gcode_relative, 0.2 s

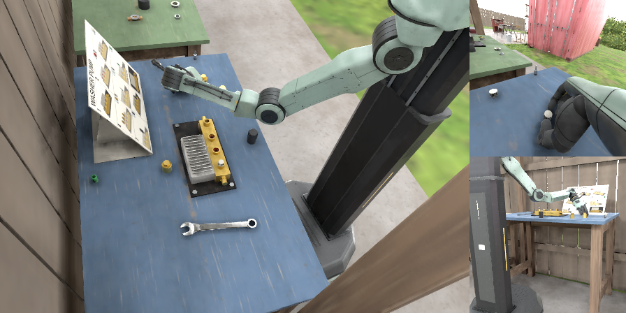R 483 -526 855, 12 -42 -90, -93 -36 5, 14, tips 22 33 129, 23 80 130, 8 53 89, -14 48 79. Base. Camera 813 484 1817, -32 -51 -80, -91 41 11

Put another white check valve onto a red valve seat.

G91 G1 X0.7 Y-1.5 Z-2.9 A0.0 B0.1 C0.2 S3.9
M100 (thumb) 0.0 3.3 0.0
M100 (index) 0.5 -2.3 0.0
